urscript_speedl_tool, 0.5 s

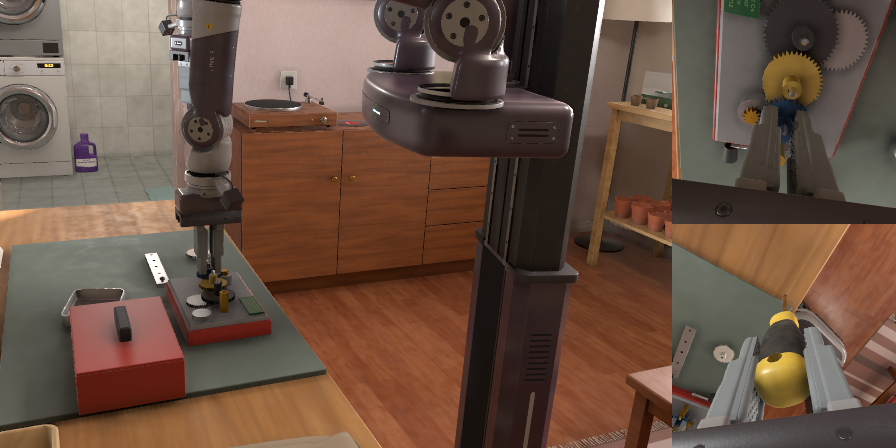R -282 208 1431, -1 100 0, 47 1 88, 32. L -186 415 1028, -1 100 0, -92 -1 -39, 12. Base. Camera 1331, 1 31 95, 100 -4 0

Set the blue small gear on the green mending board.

speedl(in_tool([0.000, 0.000, 0.000, 0.00, 0.00, 0.00]), a=5) # right
rq_move(255) # right
speedl(in_tool([0.000, 0.001, -0.034, 0.00, 0.00, 0.00]), a=5) # left
rq_move(232) # left
set_base([0.000, 0.000, 0.000])
